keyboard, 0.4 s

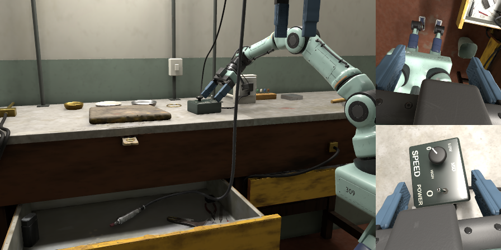R 95 206 1392, -64 69 -32, -45 0 89, 94. L 231 -25 782, 0 100 0, -30 0 95, 94. Camera 599, 0 23 97, 100 0 0

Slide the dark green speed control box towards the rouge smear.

R> a11 f14 s5
